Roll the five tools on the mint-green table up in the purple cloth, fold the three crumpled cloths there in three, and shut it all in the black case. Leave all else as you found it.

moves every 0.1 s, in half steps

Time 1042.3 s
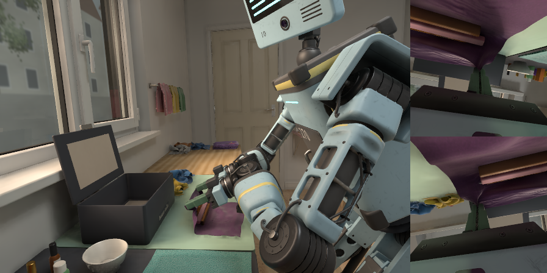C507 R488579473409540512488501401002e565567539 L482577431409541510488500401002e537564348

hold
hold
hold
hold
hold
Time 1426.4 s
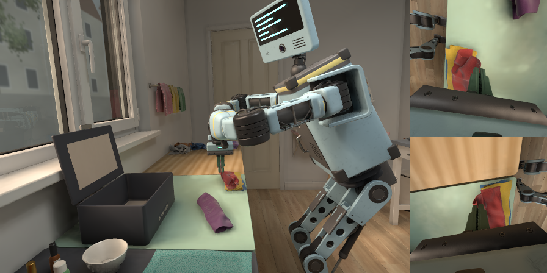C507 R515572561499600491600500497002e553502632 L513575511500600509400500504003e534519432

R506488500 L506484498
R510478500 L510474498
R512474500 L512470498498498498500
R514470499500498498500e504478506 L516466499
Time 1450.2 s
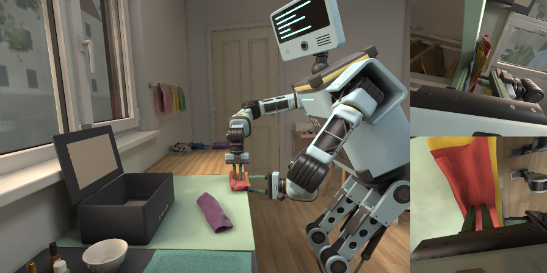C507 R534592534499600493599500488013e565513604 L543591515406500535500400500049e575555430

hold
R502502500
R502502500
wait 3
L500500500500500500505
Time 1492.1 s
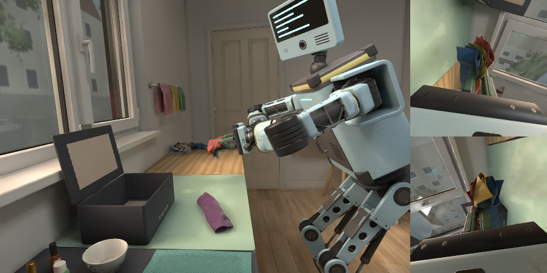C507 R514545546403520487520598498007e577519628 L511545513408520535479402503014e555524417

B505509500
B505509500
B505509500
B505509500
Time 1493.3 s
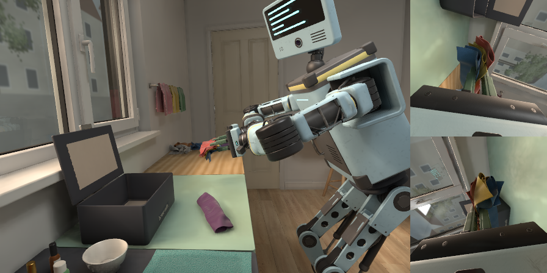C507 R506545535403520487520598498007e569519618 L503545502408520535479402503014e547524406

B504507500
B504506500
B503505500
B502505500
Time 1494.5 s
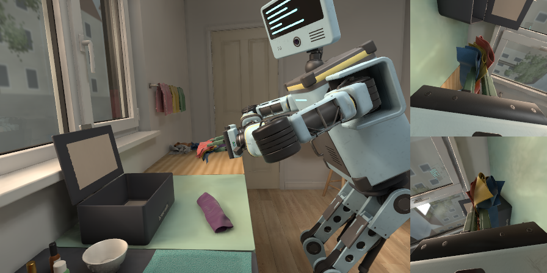C507 R503545531403520487520598498007e566519613 L500545498408520535479402503014e544524402

B502503500
B502503500
B502504500
B503505500
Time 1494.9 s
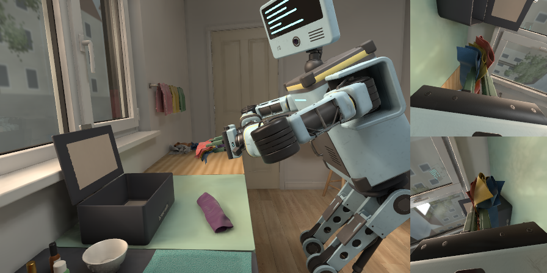C507 R502545530403520487520598498007e565519612 L499545496408520535479402503014e543524401

B503506500
B504506500
B504507500
B504507500
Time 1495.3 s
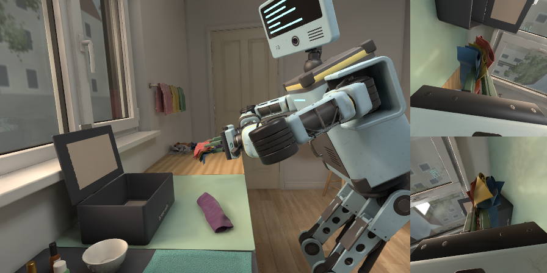C507 R500545528403520487520598498007e563519610 L497545494408520535479402502014e541524398

B504508500
B505508500
B505509500
B505509500
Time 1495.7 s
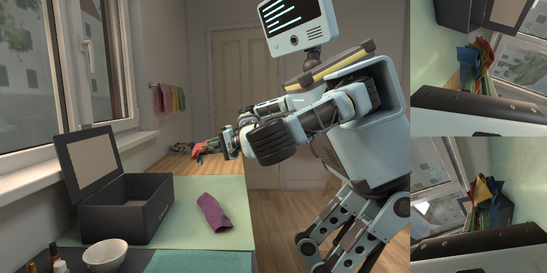C507 R498545524403520487520598498007e561519606 L495545491408520535479402503014e538524395

B505509500
B506509500
B506510500
B506510500
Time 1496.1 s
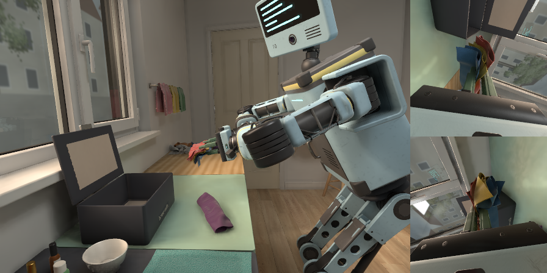C507 R495545521403520487520598498007e558519603 L492545487408520535479402503014e536524391

B505509500
B505509500
B505509500
B505509500
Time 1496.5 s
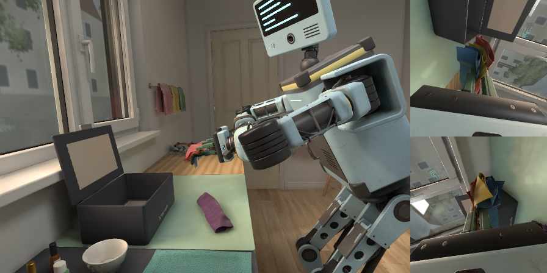C507 R492545517403520487520598498007e556519599 L489545483408520535479402503014e533524387

B505508500
B504508500
B504507500
B504507500
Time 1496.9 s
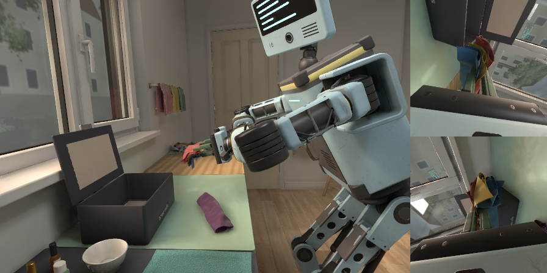C507 R490545514403520487520598498007e553519596 L487545480408520535479402503014e531524384

B504506500
B503506500
B503505500
B502504500
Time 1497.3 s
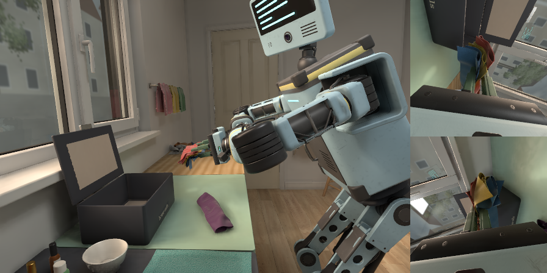C507 R488545511403520487520598498007e551519593 L485545478408520535479402503014e529524382

B502503500
hold
B501501500
hold
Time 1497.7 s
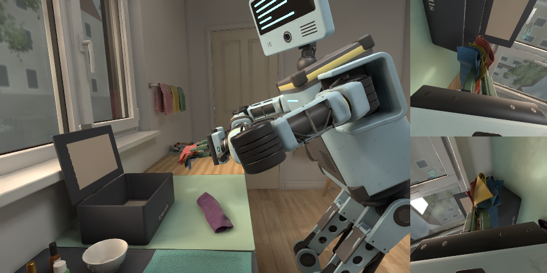C507 R487545510403520487520598498007e551519592 L484545477408520535479402503014e528524381

B500501500
B501501500
B501502500
B501503500
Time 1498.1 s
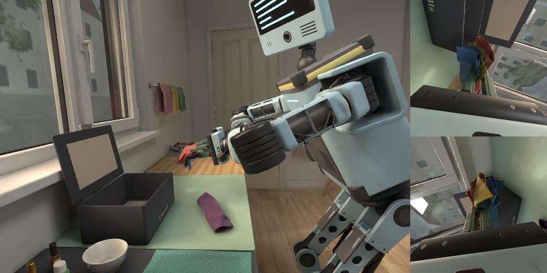C507 R487545510403520487520598498007e550519592 L484545476408520535479402503014e528524381

B502504500
B503504500
B503505500
B503506500
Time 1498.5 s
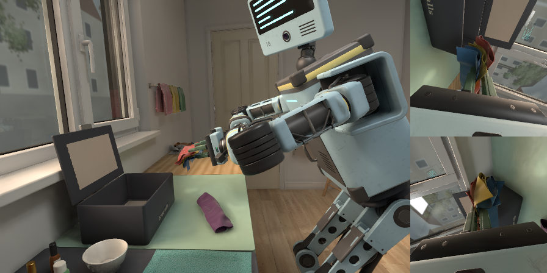C507 R485545508403520487520598498007e549519590 L483545474408520535479402503014e527524379

B504506500
B504507500
B504507500
B504508500
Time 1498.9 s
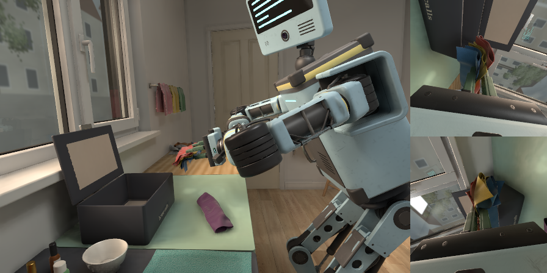C507 R483545505403520487520598498007e547519588 L481545472408520535479402503014e525524376

B505508500
B505509500
B505509500
B506509500
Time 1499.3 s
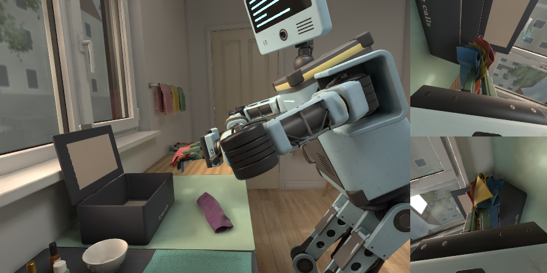C507 R481545502403520487520598498007e545519584 L478545468408520535479402503014e522524373

B506509500
B505510499
B505510499
B505509500
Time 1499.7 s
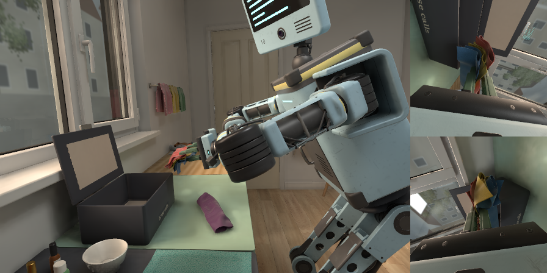C507 R478545498403520488520598498007e542519581 L475545464409520535479402503014e519524369

B505509501
B505509500
B505509500
B505508500
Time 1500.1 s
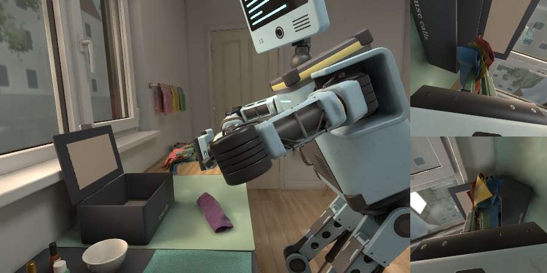C507 R476545494403520487520598498007e539519577 L473545461409520535479402503014e517524365

B505508500
B504507500
B504507500
B504506500
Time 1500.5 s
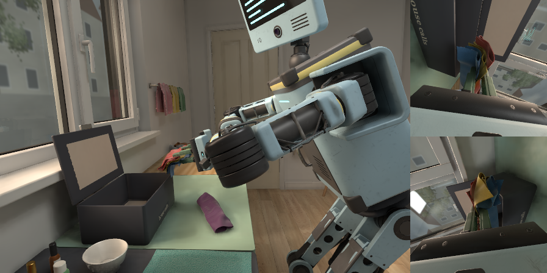C507 R473545492403520487520598498007e537519574 L471545458409520535479402503014e514524362

B503505500
B503504500
B502504500
B502504500
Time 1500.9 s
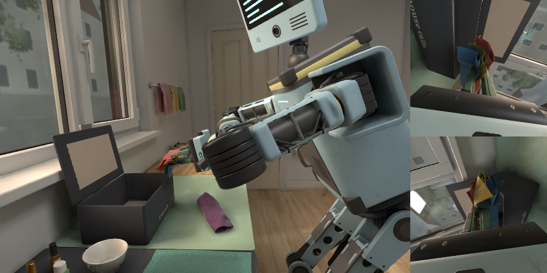C507 R472545490403520487520598498007e536519572 L469545457409520535479402503014e513524361

hold
B501501500
hold
hold
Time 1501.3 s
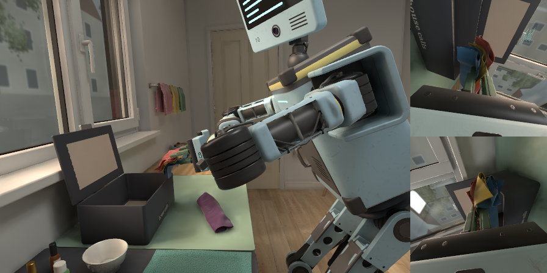C507 R472545490403520487520598498007e535519571 L469545456409520535479402503014e512524360

B500501500
B501502500
B502503500
B502504500
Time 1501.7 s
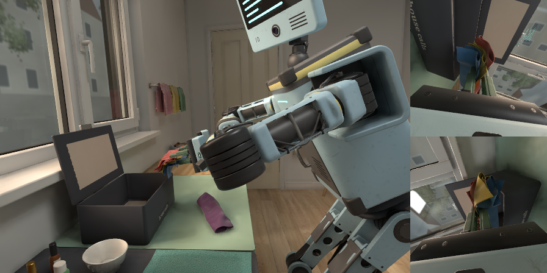C507 R471545489403520487520598498007e535519571 L468545455409520535479402503014e512524359

B502505500
B503505500
B504506500
B504506500
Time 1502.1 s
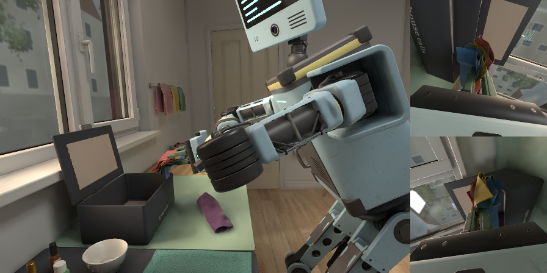C507 R469545486403520487520598498007e533519569 L467545453409520535479402503014e510524357

B504507500
B504507500
B504508500
B505508500
